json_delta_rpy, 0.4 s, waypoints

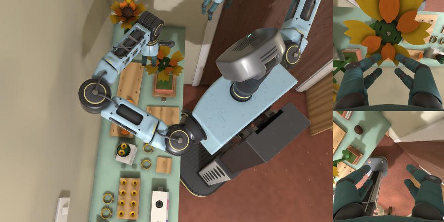R 397 -246 353, 1 0 -100, -1 -100 0, 74, tips 19 -45 131, 19 45 131, -19 45 131, -19 -45 131. L 418 81 286, 2 8 -100, -76 65 4, 29, tips 19 23 131, 19 -23 131, -19 -22 131, -19 22 131. Base. Camera -39 364 1284, 23 -19 -95, -63 -78 0

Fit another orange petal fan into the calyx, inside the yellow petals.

{"right": {"position": {"x": -0.2, "y": -0.3, "z": 0.0}, "thumb": {"thumb_x": 0.0, "thumb_y": -0.8, "thumb_z": -0.1}, "index": {"index_x": 0.0, "index_y": 0.9, "index_z": -0.1}, "middle": {"middle_x": 0.0, "middle_y": 0.9, "middle_z": -0.1}, "ring": {"ring_x": 0.0, "ring_y": -0.8, "ring_z": -0.1}}, "left": {"position": {"x": -8.8, "y": 45.7, "z": 15.9}, "rotation": {"roll": 0.0, "pitch": 0.0, "yaw": -0.5}, "grip": 0.27, "thumb": {"thumb_x": 0.0, "thumb_y": 0.4, "thumb_z": 0.0}, "index": {"index_x": 0.0, "index_y": -0.4, "index_z": 0.0}, "middle": {"middle_x": 0.0, "middle_y": 0.3, "middle_z": -0.1}, "ring": {"ring_x": 0.0, "ring_y": -0.4, "ring_z": -0.1}}, "base": {"forward": 0.0, "left": 0.1, "turn_left": 0.0}}
